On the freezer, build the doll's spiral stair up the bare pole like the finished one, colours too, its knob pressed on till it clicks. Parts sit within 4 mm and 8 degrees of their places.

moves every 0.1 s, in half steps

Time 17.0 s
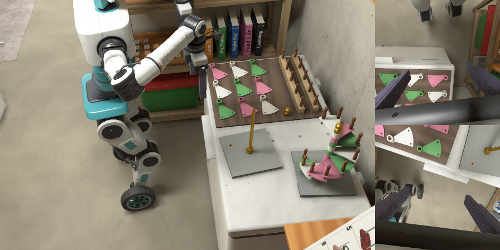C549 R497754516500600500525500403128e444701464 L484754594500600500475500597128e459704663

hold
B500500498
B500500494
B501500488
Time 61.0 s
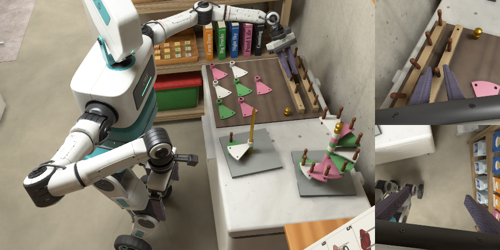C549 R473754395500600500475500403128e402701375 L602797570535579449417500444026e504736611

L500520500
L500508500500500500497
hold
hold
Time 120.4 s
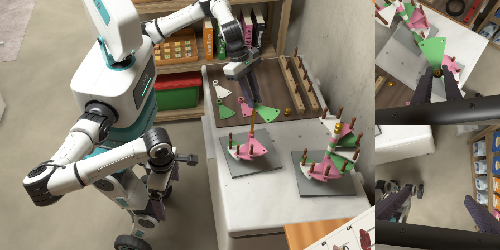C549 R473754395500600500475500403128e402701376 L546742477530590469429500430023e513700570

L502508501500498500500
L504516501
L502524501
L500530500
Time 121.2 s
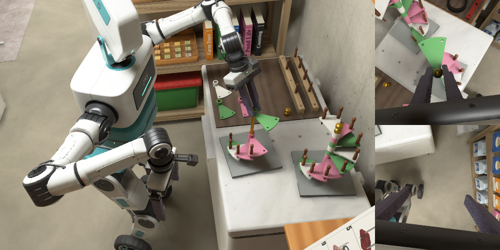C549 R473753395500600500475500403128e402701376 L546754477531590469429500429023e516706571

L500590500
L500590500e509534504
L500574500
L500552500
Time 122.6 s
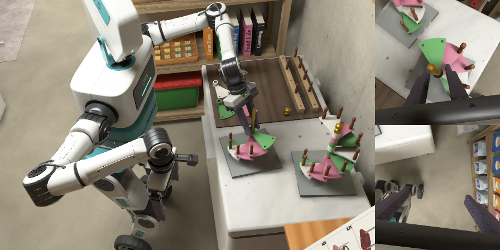C549 R473754395500600500475500403128e402701376 L546778477531590469429500429036e518716573

L499492502
L493478506
L489460512
L485444515
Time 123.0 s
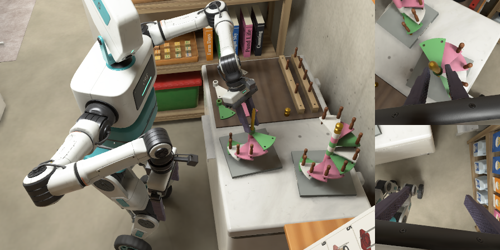C549 R473754395500600500475500403128e402701376 L545773478531590469429500429036e517714574

L487448520499502498500
L491474527497504497500
L502498543494506493500
L519514567489510491500
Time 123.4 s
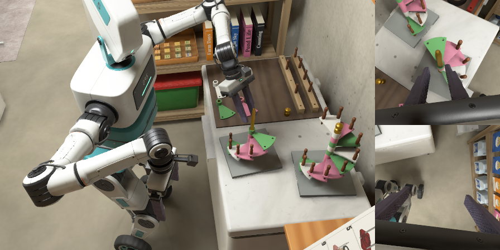C549 R473754395500600500475500403128e402701376 L544766485533588466427500431036e515712583

L536520583488514489500e467534609
L548518588489514491500
L556514586490510493500
L562512584490510493500
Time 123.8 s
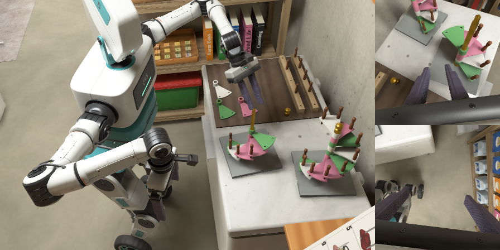C549 R473754395500600500475500403128e402701376 L554770503535582455421500438036e507720605

L567512583491508492500
L569512580492508494500
L570512578492508494500
L572512577492506494500
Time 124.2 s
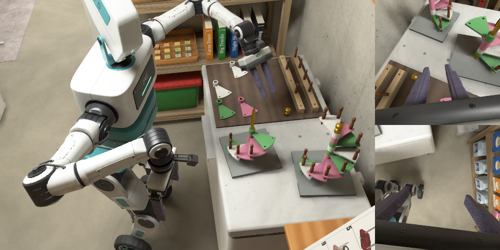C549 R473754395500600500475500403128e402701376 L569773521536577447417500444036e499727616

L572516577494506493500
L572518577494506495500e491514507
L572522575494506495500e502512499
L573524575494506493500
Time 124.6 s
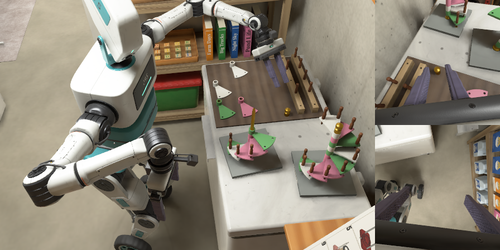C549 R473754395500600500475500403128e402701376 L584777538536573442415499448036e497730618

L570530571494506495500
L566534569494506495500
L555532559496504495500
L537528541497502497500
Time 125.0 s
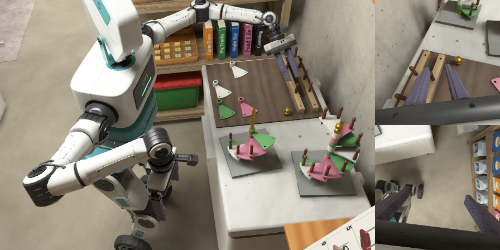C549 R473754395500600500475500403128e402701376 L598783552535569436413499452036e502736613

L521518523
hold
hold
hold
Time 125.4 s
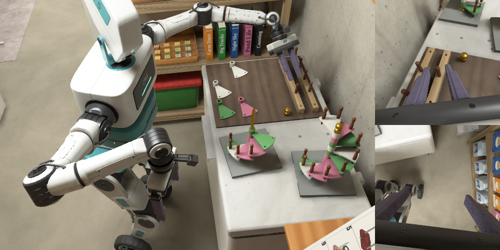C549 R473754395500600500475500403128e402701376 L601786555535568436412500452036e503737611

L501500502
L503506497500500500496
L507516488
L511530480500500500490
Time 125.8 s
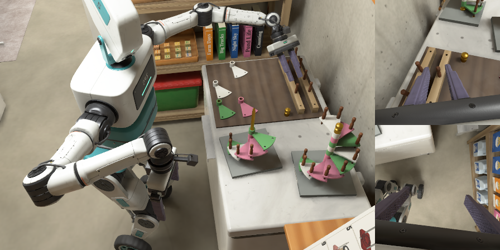C549 R473753395500600500475500403128e402701376 L602787554535568436412500452036e504738610

L511542480
L508546485
L504542493
L501528498
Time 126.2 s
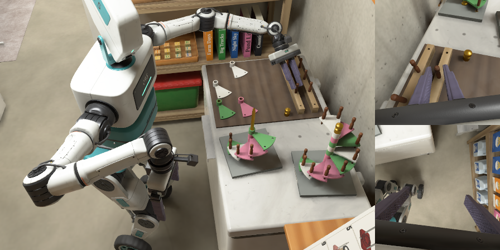C549 R473754395500600500475500403128e402701376 L603797551535568436412499452026e506742606

L502512499
hold
L500500500
L500500500500500500481
hold
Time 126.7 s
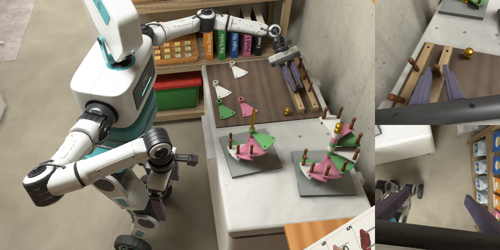C549 R473754395500600500475500403128e402701376 L604798551535568436412500452026e506743606

hold
hold
hold
hold
L500492500
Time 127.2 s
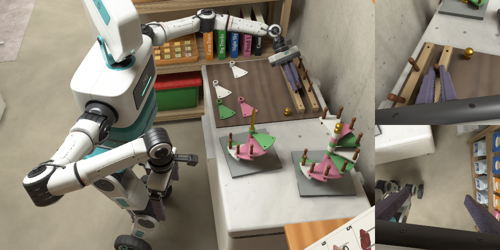C549 R473754395500600500475500403128e402701376 L604798551535568436412500452011e506743606

L500478500
L500460500
L500446500
L496448495
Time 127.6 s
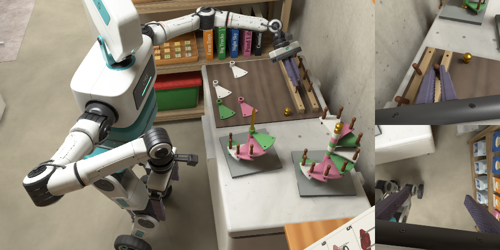C549 R473754395500600500475500403128e402701376 L604790551535568436412500452011e506739607

L494464485500502500500
L486474465500506500500
L474472439500508500500
L464470419500510500500e499478502
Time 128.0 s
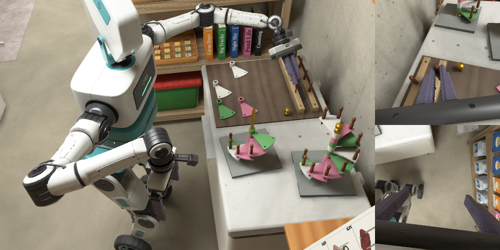C549 R473754395500600500475500403128e402701376 L600783543533568435411500455011e506736608

L460466412500514500500e503476495
L458464410500518500500e512484484
L458462410500520500500
L455460409498522501500
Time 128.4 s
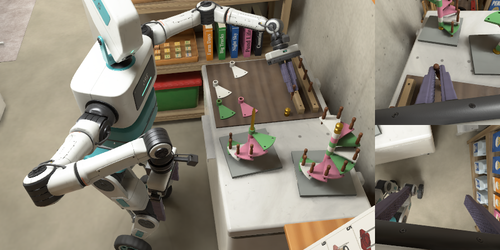C549 R473754395500600500475500403128e402701376 L591775523525569432406500466011e508732605

L454458411498526501500
L452460412500530500500
L450460412500534500500
L450464412500534500500
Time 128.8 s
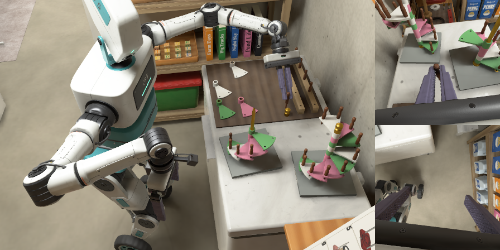C549 R473753395500600500475500403128e402701376 L580766504509568428401500488011e513730596

L450472412500534500500
L449476411501534502500
L449480409501532502500
L449484409500528500500
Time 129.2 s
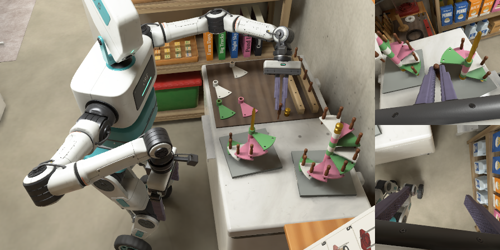C549 R473754395500600500475500403128e402701376 L569761484490569428401499513011e518727580

L449488409498526501500
L451492410500526500500e509486414
L455500415500524500500
L466506433500516500500
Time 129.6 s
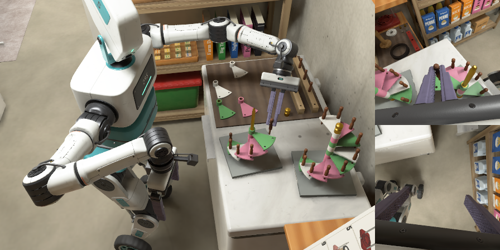C549 R473753395500600500475500403128e402700376 L558759465476569432405499532011e520725561

L480512458501508502500
L491518482501504502500
L496526495
L499524498
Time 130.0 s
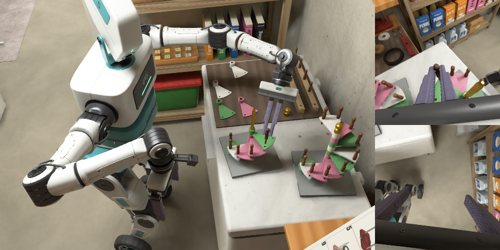C549 R473754395500600500475500403128e402700376 L555763459472569433407498537011e520727555

L502512499
hold
hold
L500500500500500500506
L501504502
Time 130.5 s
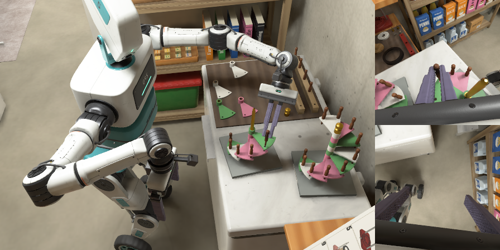C549 R473754395500600500475500403128e402700376 L555765459472569433407498536011e520728555

L501510502
L501512502
L499512502
L499512502
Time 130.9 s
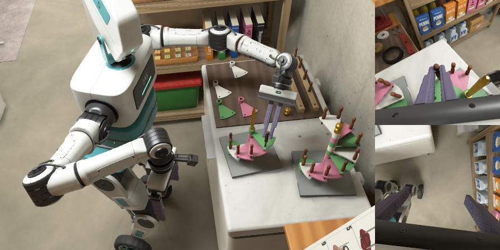C549 R473754395500600500475500403128e402700376 L555767459472569433407498536012e520729556

L500512500
L500512500
L500510500
L500510500
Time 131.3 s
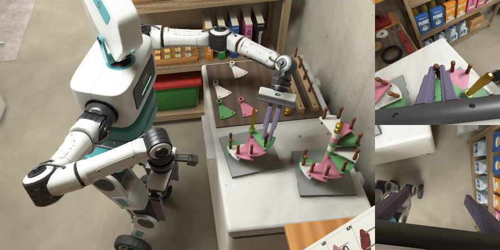C549 R473754395500600500475500403128e402700376 L555770459472569433407498536012e520730556

L500512500
L500512500
L500512500
L500512500
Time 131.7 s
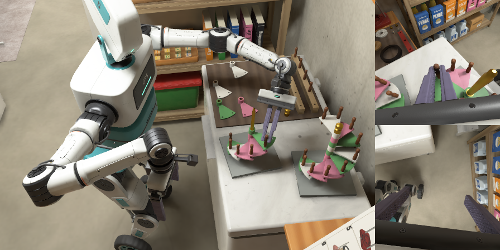C549 R473754395500600500475500403128e402700376 L555772459472569433407498536012e520732557

L500512500
L500510500
L500510500
L501508502
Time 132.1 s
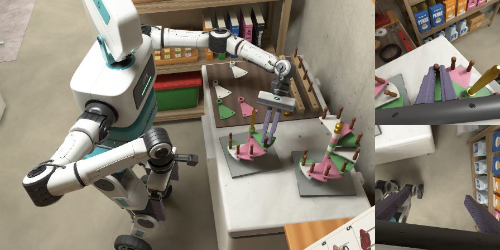C549 R473754395500600500475500403128e402700376 L555774459472569433407498536012e520733557

hold
hold
L500500500500500500513
hold
hold
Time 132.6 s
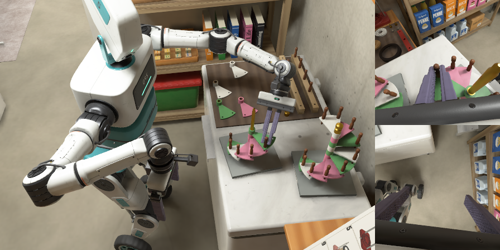C549 R473754395500600500475500403128e402700376 L555775459472569433407498536015e520733557

hold
hold
hold
L501486504
L503468510500500500503
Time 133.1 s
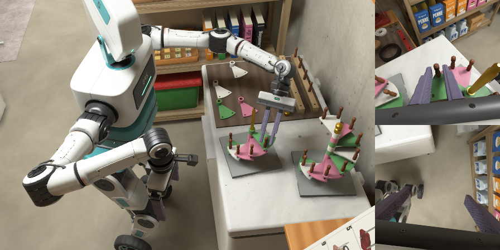C549 R473754395500600500475500403128e402700376 L555774460472569433407498536025e520733557

L504450515
L507442517500500500504
L512460519502496499500
L517484524504490499506
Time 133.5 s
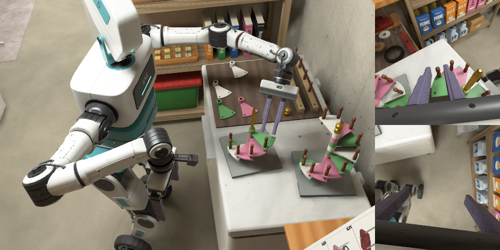C549 R473754395500600500475500403128e402700376 L557764463473569433406498535029e520728559

L528504546506480498500
L534516569506472498500
L530524589506468498500
L518530599506470498504e480500612
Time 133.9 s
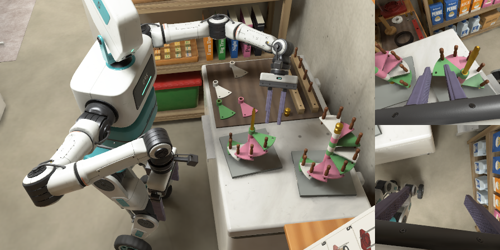C549 R473754395500600500475500403128e402700375 L564766477488572432401498516031e519728576

L507528602506474500500
L496526603506476500500
L488526603506480500500
L484526604504484501504
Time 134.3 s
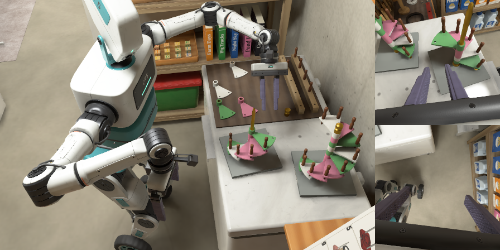C549 R473753395500600500475500403128e402701376 L563772500501575434400499498035e511728599

L482524603504486501500
L477524600504488501500
L473524601502490501500
L471522602502492501503
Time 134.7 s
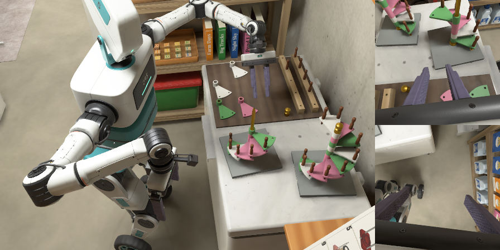C549 R473754395500600500475500403128e402701376 L559778523507577436401499487039e499730617

L471522600502492501500
L470522598502492501500
L471522600502492501500
L471520600502494501503
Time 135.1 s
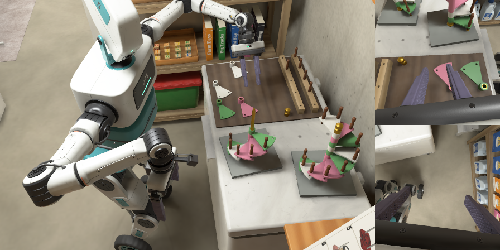C549 R473754395500600500475500403128e402701376 L552782545511578438402499481042e483731629

L471522600502494501500
L471522600502494499500
L471522600502494499500
L472522600502494501503
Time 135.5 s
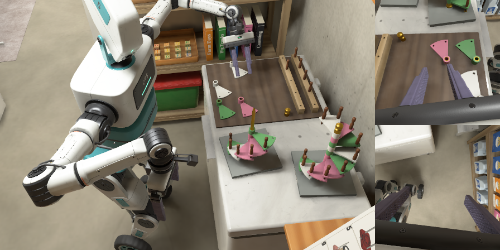C549 R473754395500600500475500403128e402701376 L546787567515578440403500476045e467731637

L475522601501494502500e443498519
L475524601500494500500e448500513
L477522602502494499500e453500511
L477522602502494499500e463498509
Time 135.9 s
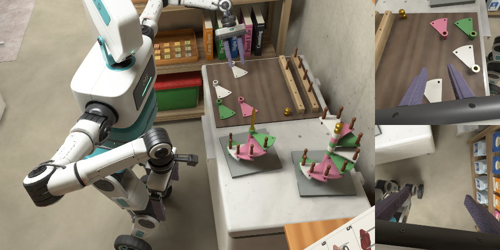C549 R473753395500600500475500403128e402701376 L541792589517579441404500471048e455730640

L481524599502494499500e470500504
L485524592502494501503e480500504
L491518569501494502500e490502501
L496512545500496500500
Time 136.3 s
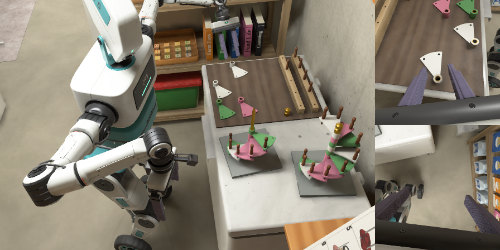C549 R473753395500600500475500403128e402701376 L537796608520579442406500467051e450730640

L498508521
hold
L500500500
hold
hold
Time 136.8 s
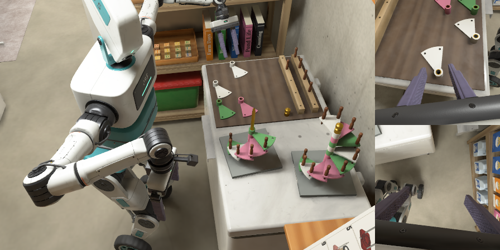C549 R473754395500600500475500403128e402701376 L537797611521579442406500466051e450730640

hold
L503510495500500500494
L503522489500500500487
L502536487
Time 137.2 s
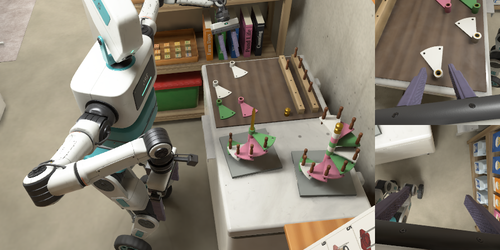C549 R473754395500600500475500403128e402701376 L537801610521579442406500467045e451730640

L503542489500500500486
L503540495
L500530500
L500516500
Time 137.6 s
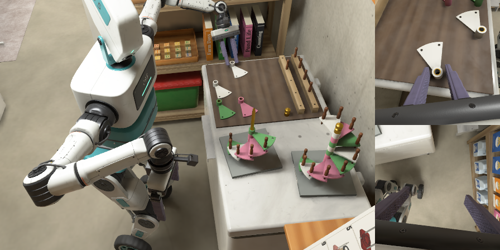C549 R473754395500600500475500403128e402701376 L538808609520579442406500467037e453731640

hold
hold
L500500500500500500478
hold
hold
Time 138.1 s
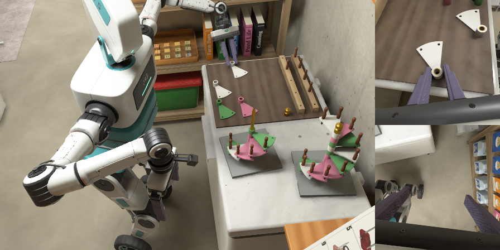C549 R473754395500600500475500403128e402701376 L538809609520579442406500467023e453731640

hold
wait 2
L500496500
L500484500
L500470500
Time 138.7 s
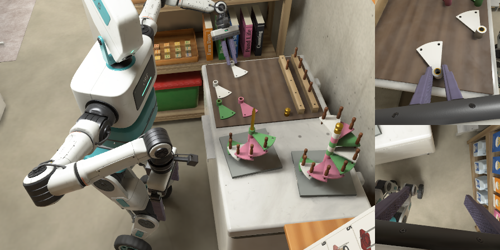C549 R473754395500600500475500403128e402701376 L538807609521579442406500467023e453730640

L501466496
L502466485500498500500
L503466462500496500500
L505464436500494500500
